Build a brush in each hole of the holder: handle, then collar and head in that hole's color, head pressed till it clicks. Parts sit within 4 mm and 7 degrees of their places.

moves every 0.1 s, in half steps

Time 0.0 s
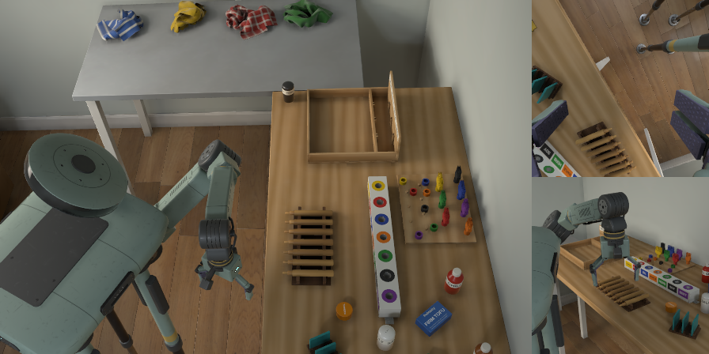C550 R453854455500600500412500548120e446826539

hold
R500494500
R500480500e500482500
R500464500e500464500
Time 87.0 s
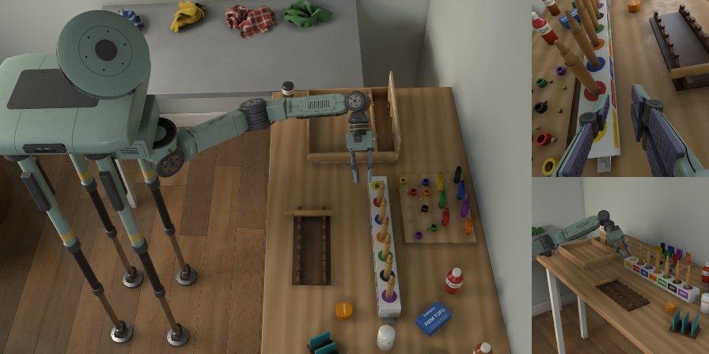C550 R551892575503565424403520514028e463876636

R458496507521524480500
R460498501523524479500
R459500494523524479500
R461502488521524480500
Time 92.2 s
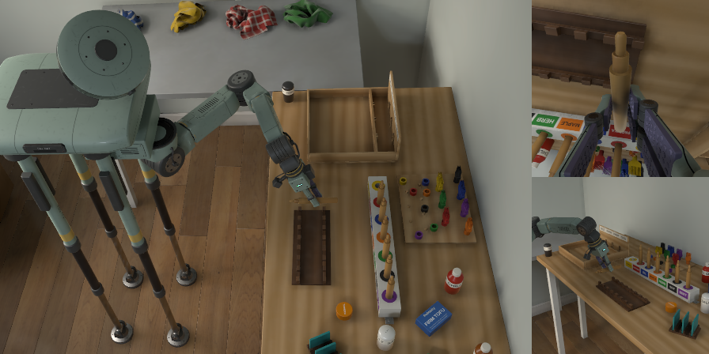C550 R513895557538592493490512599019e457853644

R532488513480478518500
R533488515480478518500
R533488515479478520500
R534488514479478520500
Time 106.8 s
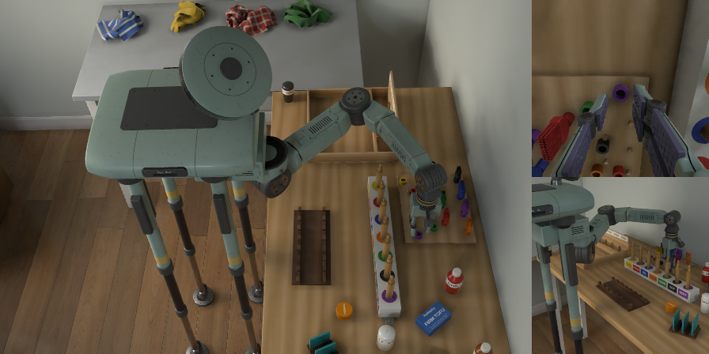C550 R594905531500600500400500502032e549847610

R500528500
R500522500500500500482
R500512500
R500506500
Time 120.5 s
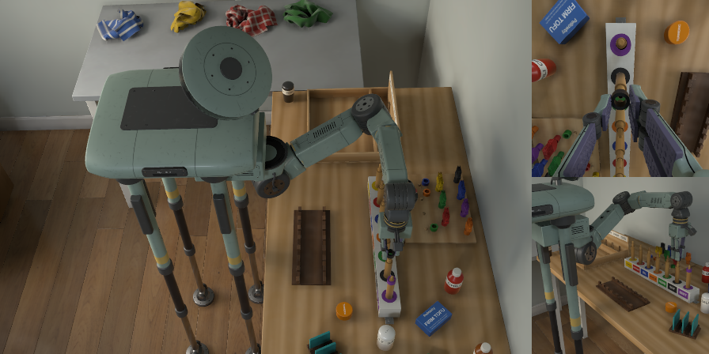C550 R563872491500600500400500502022e555827580

R500510500
R500512500
R500512500
R500510500
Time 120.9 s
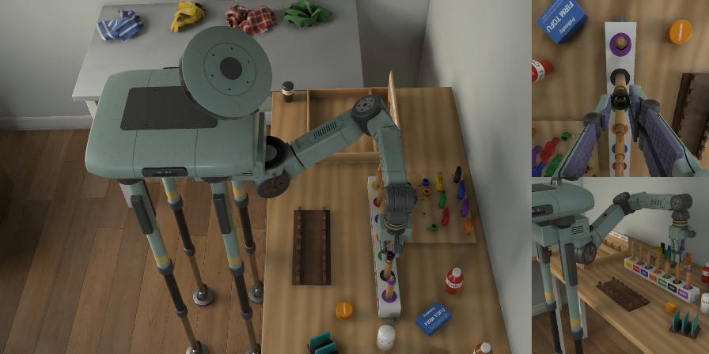C550 R563875491500600500400500502022e556828580

R500510500
R500510500
R500510500
R500510500
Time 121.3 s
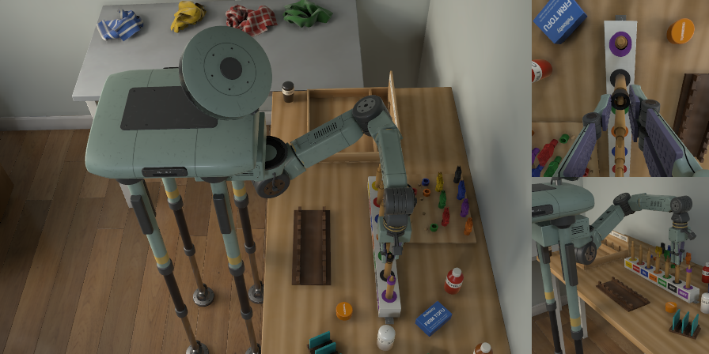C550 R563877491500600500400500502022e556828580

R500510500
R500510500
R500510500
R500510500
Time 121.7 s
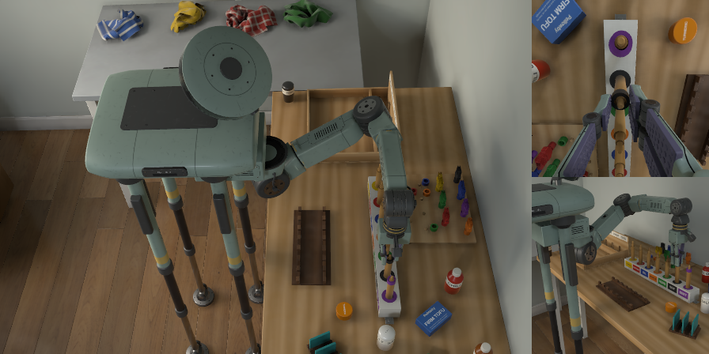C550 R563879491500600500400500502022e557829580

R500510500
R500510500
R500500500
hold
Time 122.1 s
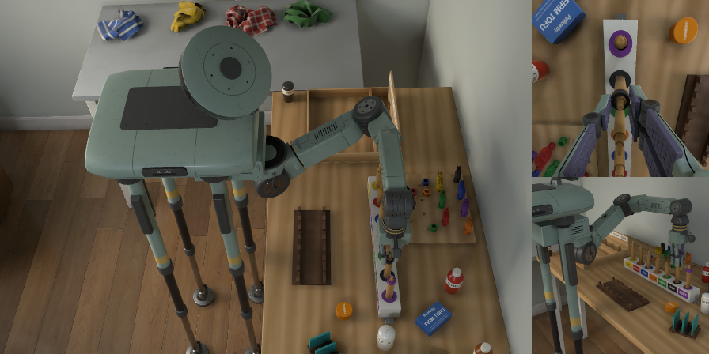C550 R563879491500600500400500502022e557829580

hold
hold
hold
hold
R502500501500500500511
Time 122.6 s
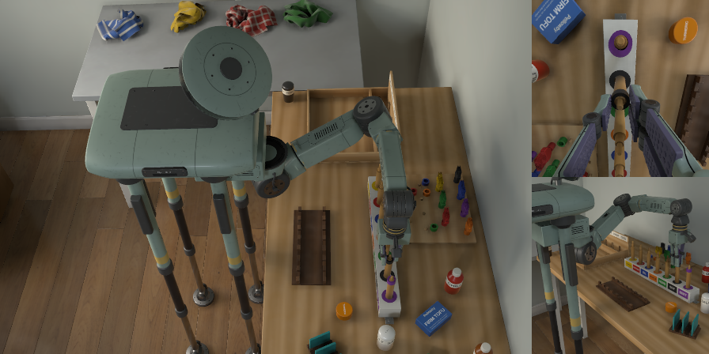C550 R563879491500600500400500502022e557830580

hold
hold
hold
R500496500
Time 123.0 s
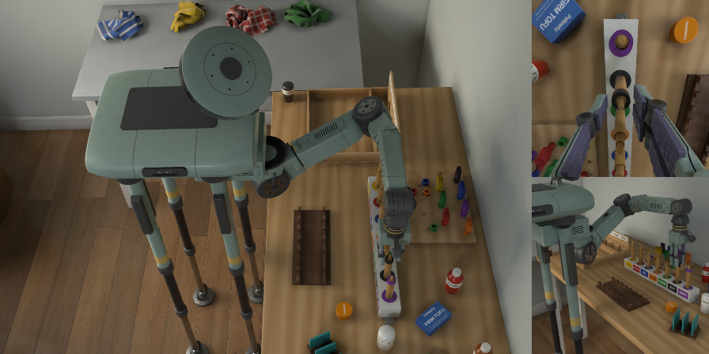C550 R564879491500600500400500502033e557830580

R500486500
R501470503
R502450504
R516448519500508500500
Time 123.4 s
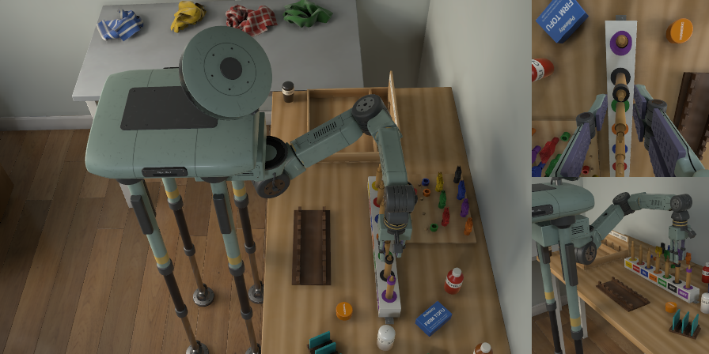C550 R564873491500600500400500502033e555827580

R542466547500520500500
R561486568499530502500
R569500575500532500500
R569508575501532498500
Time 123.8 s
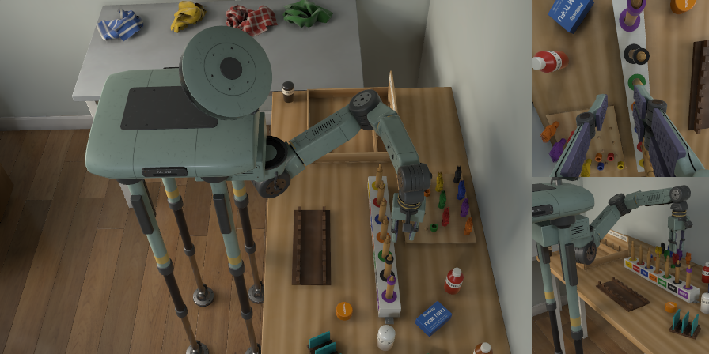C550 R575868504500600499402500521033e554831589

R565518573500532500500
R565530570500534500500
R559544564501532498500e485514540
R555556560501530498500e484512537
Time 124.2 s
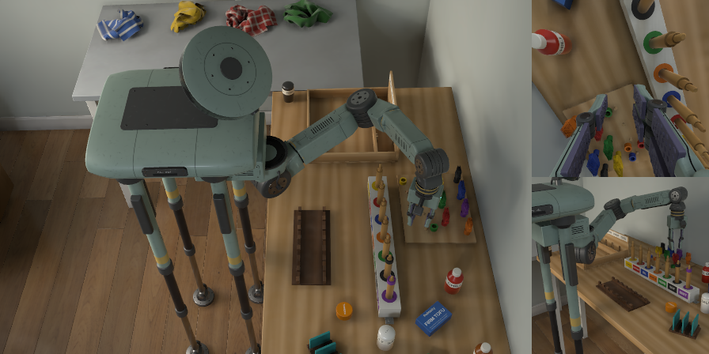C550 R589875519500600499410500544033e552837599

R550566556501528498500e491530534
R547574553500526500500
R545574549500526500500
R541568544501524498500
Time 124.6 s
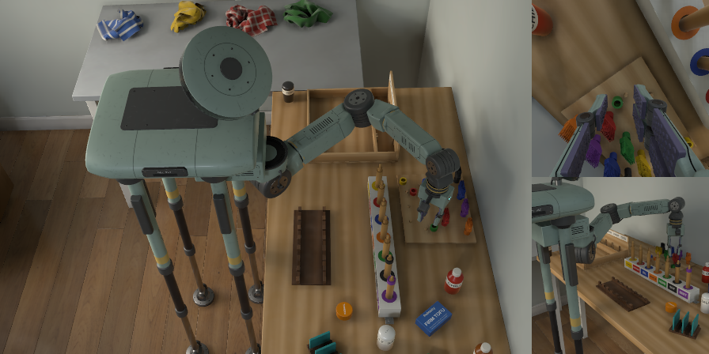C550 R600890531499600499421500562033e551846606

R534562540501520498500
R528548531501516498500
R518532520501512498500
R510516511
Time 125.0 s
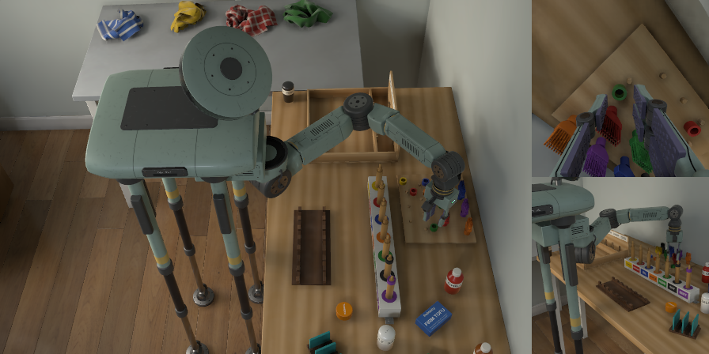C550 R606901538500600500430500571033e550852609

R504506505500502500500
hold
hold
R501508498
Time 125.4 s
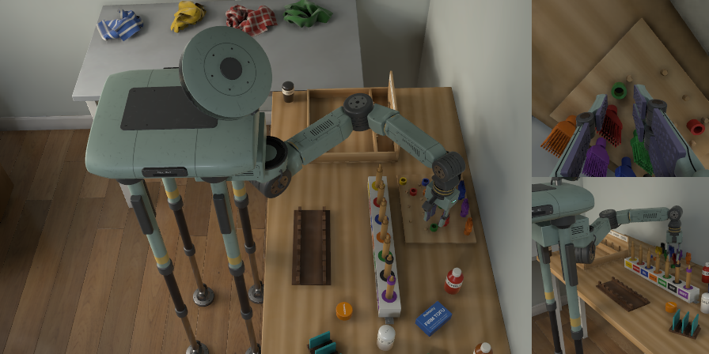C550 R606902539500600500430500572033e550853609

R501518498
R501528498
R499532497
R501526498
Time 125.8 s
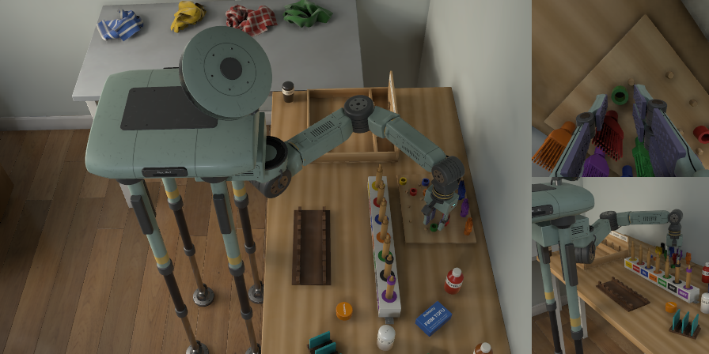C550 R606907538499600500430500572033e551855609

R500520500501500498481
R500512500
hold
R500502500
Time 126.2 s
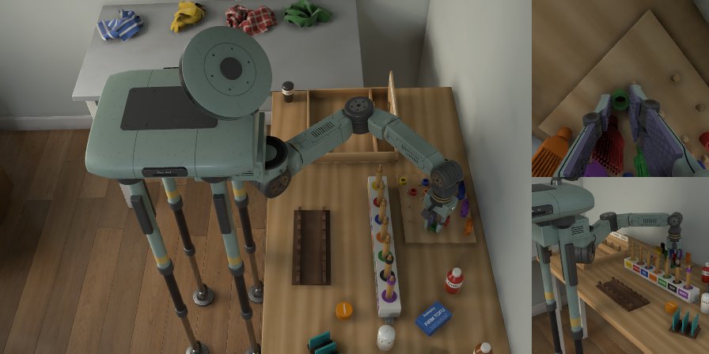C550 R606910538500600500430500572022e551856609

hold
hold
R500492500499498502500
R500478500499496502490
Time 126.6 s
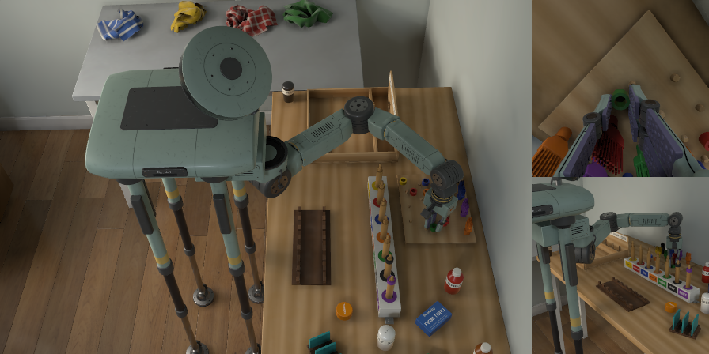C550 R606910538500600500430500572022e551856609

R500456500500494500500
R500436500501490498500
R498418499500486500500
R497406498500484500500
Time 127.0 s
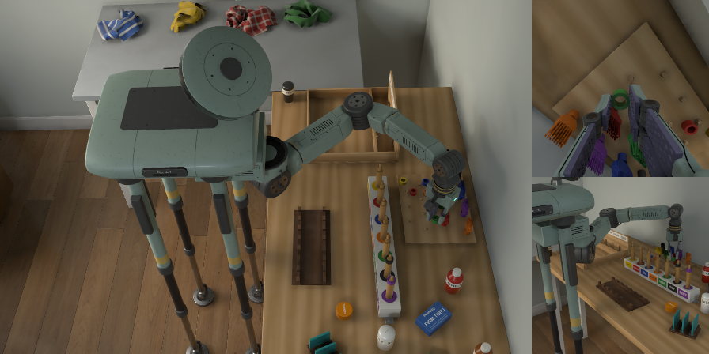C550 R606896538500600500425500566021e550849608

R489404491500480500500
R477404484500476500500
R459416470500472500500
R445430459499468502500
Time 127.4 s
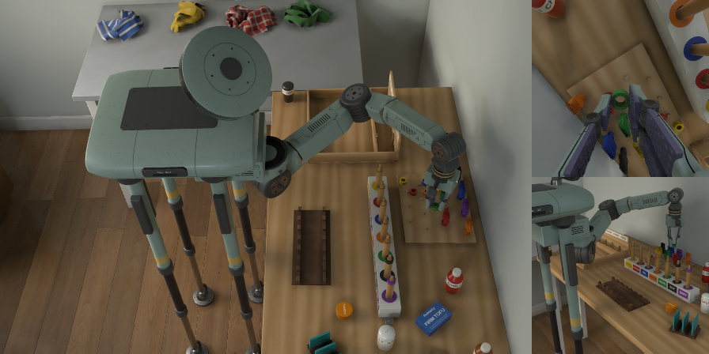C550 R601876535501600500414501552021e549838605

R433452452499468502500
R425470447499468502500
R421486445502468501500
R420494444501468503500
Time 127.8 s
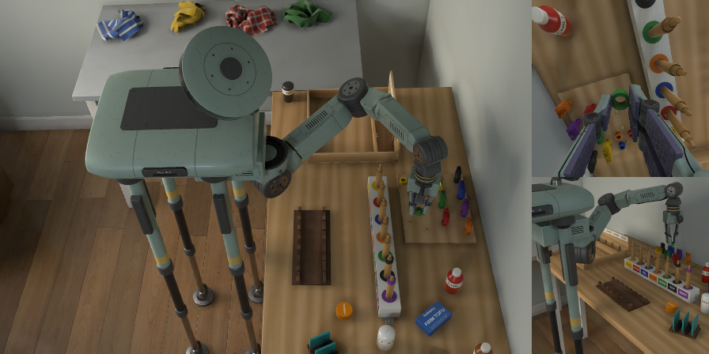C550 R585869523501600500404501529021e547830602

R421498442499470502500
R419500441497472501500e502480478
R428502449499474502500e515502476
R442504460499478502500e519510477
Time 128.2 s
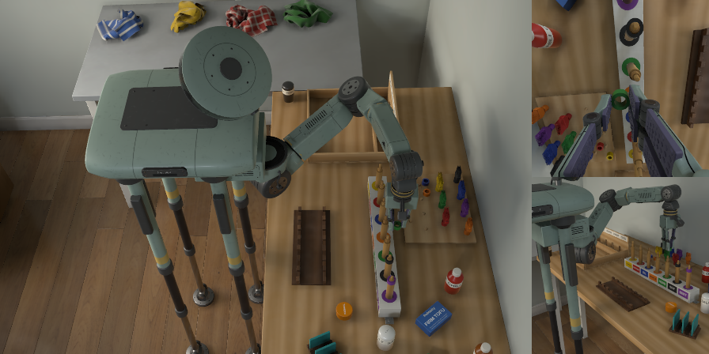C550 R569868511501600500400501508021e548826597

R463510473499486502500e512506484
R484516488e506504494
R495512497500498500500e503506499
Re502504501
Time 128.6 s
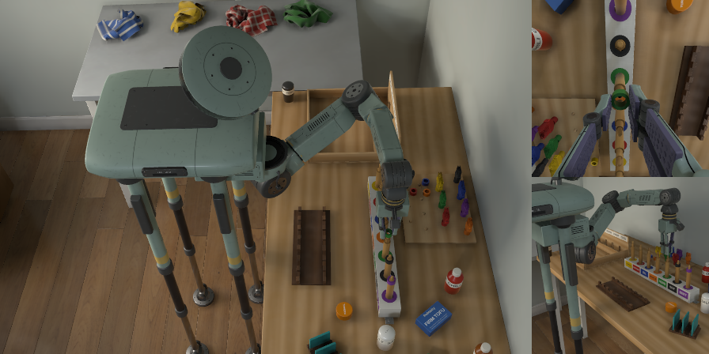C550 R564871508500600500400500502021e550827595

hold
hold
hold
R502504501
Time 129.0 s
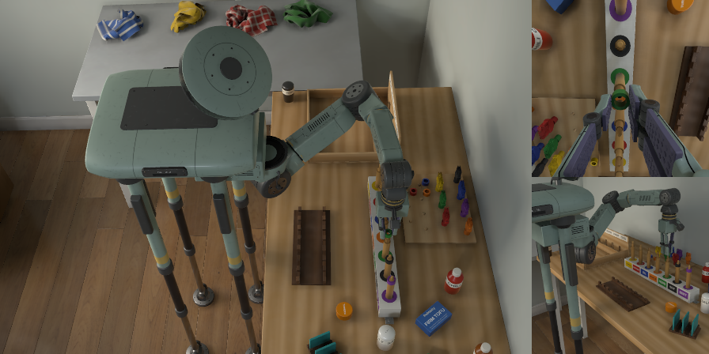C550 R564871508500600500400500502021e550827595

R503506502
R502508501
R502510501
R500510500
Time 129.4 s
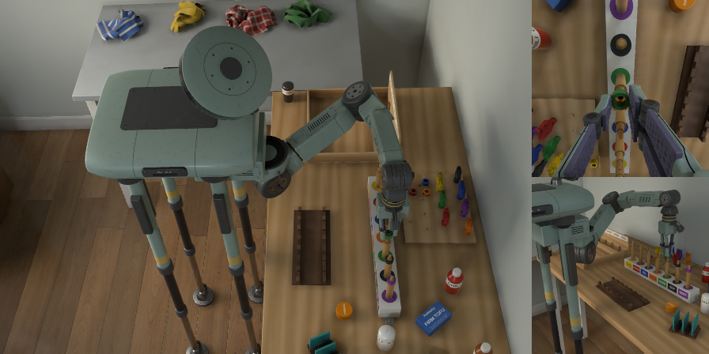C550 R564873508500600500400500502021e550828596

R500510500
R500510500
R500510500
R500510500
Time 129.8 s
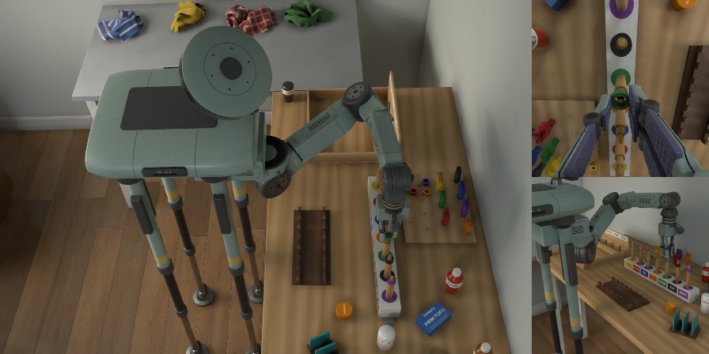C550 R564875508500600500400500502021e550829596

R500510500
R500510500
R500510500
R500510500
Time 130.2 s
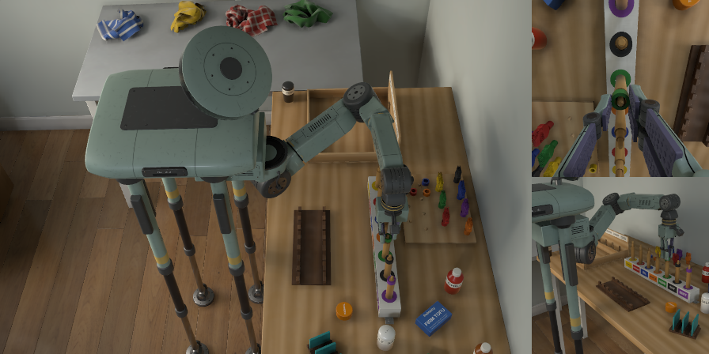C550 R564877508500600500400500502021e551830596

R500510500
R500510500
R500510500
R500508500
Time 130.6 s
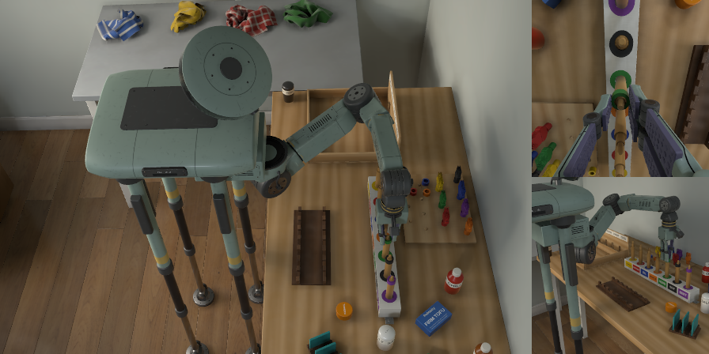C550 R564879508500600500400500502021e551831596

R500508500
R500508500
R500500500
hold
hold
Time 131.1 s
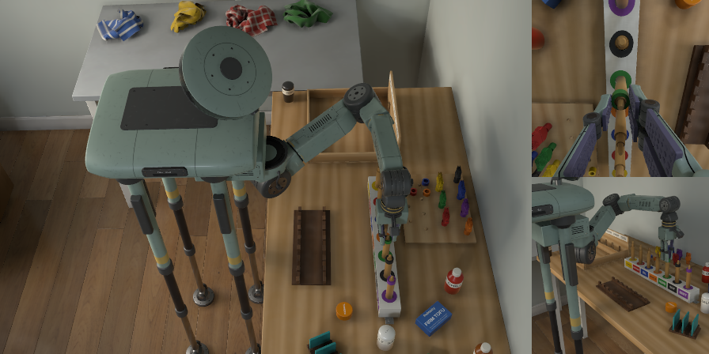C550 R564879508500600500400500502021e551831596

hold
hold
hold
R500500500500500500511
hold
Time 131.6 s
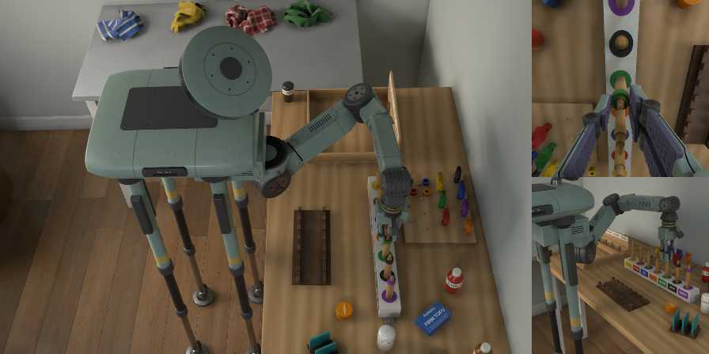C550 R564879508500600500400500502025e551831596

hold
hold
R500498500
R500488500
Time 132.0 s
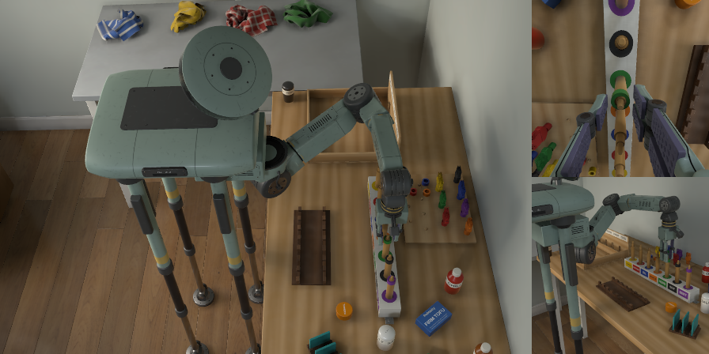C550 R564879508500600500400500502033e551831596

R501472503
R503452507500498500500
R512446519500492500500
R532462548500480500500
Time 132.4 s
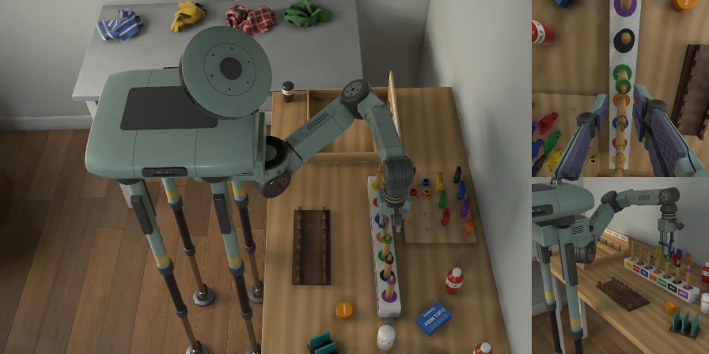C550 R566869511501600500400501497033e549827597

R548484574500468500500
R554498587499464502500
R554502585500466500500
R554508585502464501500
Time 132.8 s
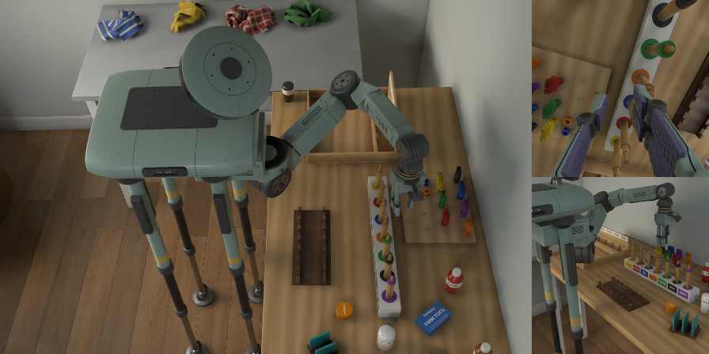C550 R577868529500600499404500471033e542828609

R553514582502464501500
R553524582500464500500
R551532578501466498500
R547542576501466498500
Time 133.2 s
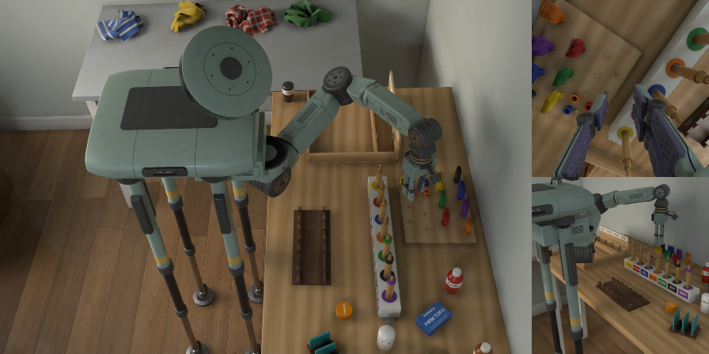C550 R589874547500600500415499447033e536831617

R547552573501466498500
R544562569500466500500
R542566566500466500500
R541570563501468498500
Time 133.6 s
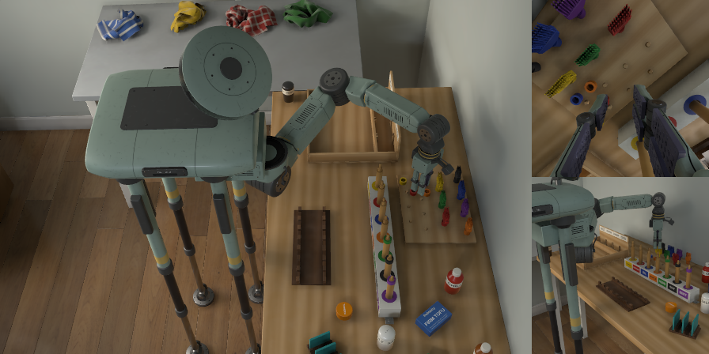C550 R598888562499600499432499427033e533838623

R539566559501470498500
R533558553501474498500
R528548546501478498500
R517532529500486500500
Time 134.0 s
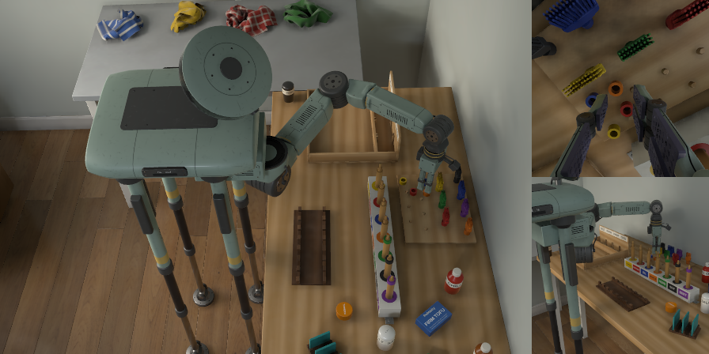C550 R605900573500600500446499416033e532843626

R511520516500492500500
R506508506501496498500
hold
hold
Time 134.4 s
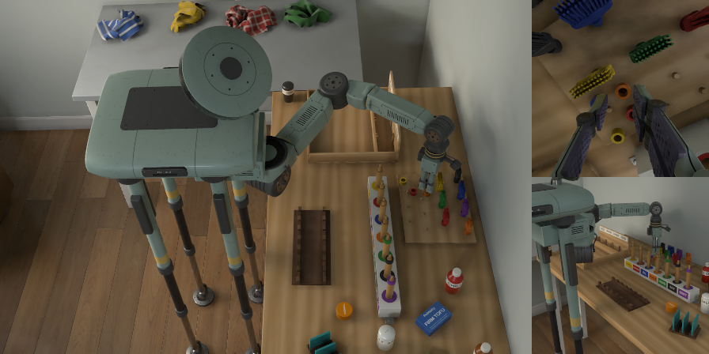C550 R606902574500600500449500414033e532845626

R496508495
R495518492
R496526495
R499528497
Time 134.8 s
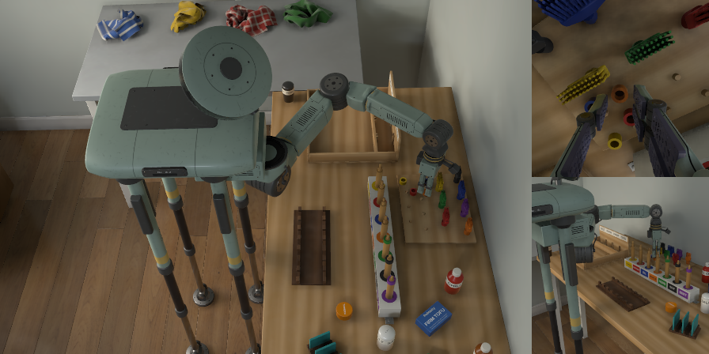C550 R605906573500600500449500414033e532846627

R500526500
R500522500500500500481
R500514500
R500506500
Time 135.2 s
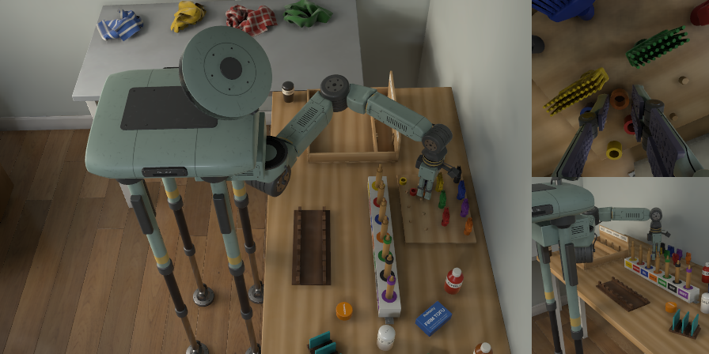C550 R605910573500600500449500414025e532848627

hold
hold
hold
hold
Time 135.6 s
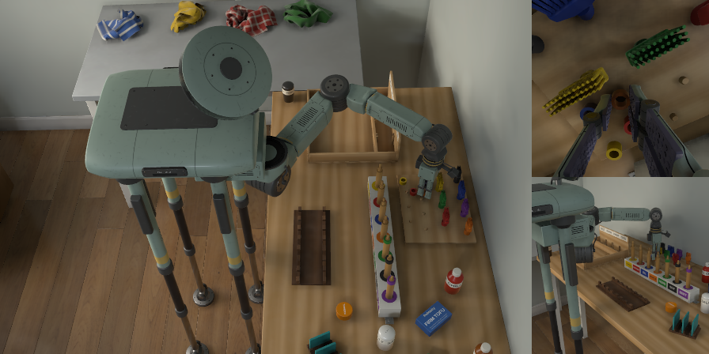C550 R605910573500600500449500414021e532848627

R500490500500502500500
R500478500500506500490
R500456500500510500500
R500436500502514501500
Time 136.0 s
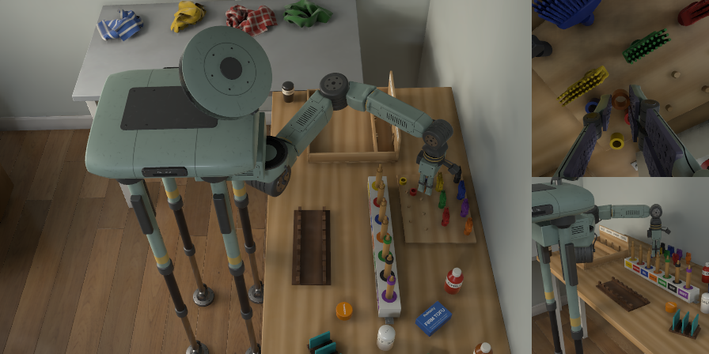C550 R605903573500600500444500417021e532846627

R499418497502518501500
R495406492499522502500
R486404484499526502500
R478410475500530500500
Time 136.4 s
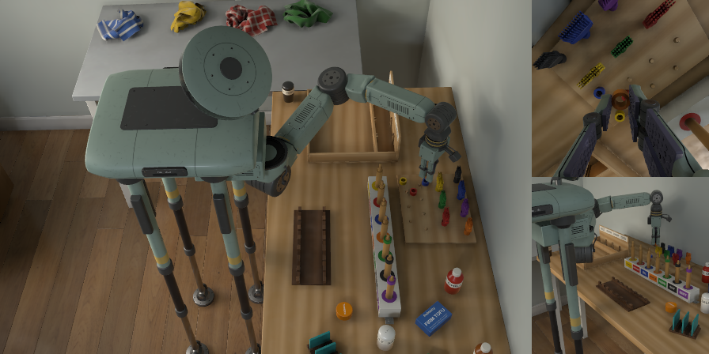C550 R604886572500600500432500426021e532838624

R467422461500534500500
R458436451500534500500
R451452442502534501500
R445468436501534503500
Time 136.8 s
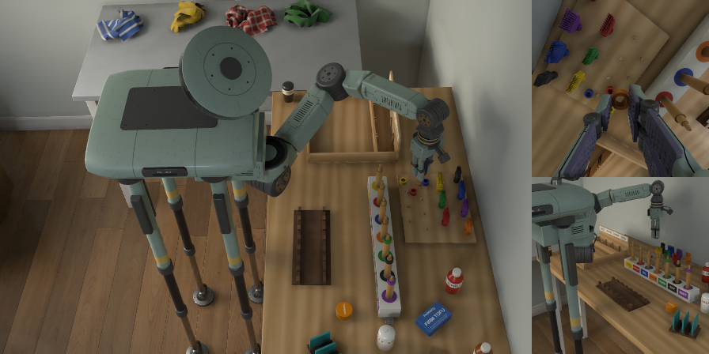C550 R594870560500600501414501449021e531831621

R441482428499534502500
R436492425499534502500
R434498424500532500500
R435500422499532502500
